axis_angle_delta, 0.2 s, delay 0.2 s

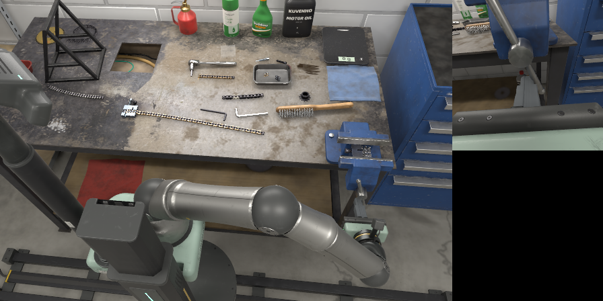R 132 -571 -7, 97 1 -25, 1 -100 0, 0. Base. Camera -382 -278 977, 56 10 -82, 11 -99 -4

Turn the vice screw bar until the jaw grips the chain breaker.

position: -2.0 1.0 -0.3; rotation: 0.24 0.54 -0.81 0.8; gripper: 0.0
base: 0.0 0.0 0.0
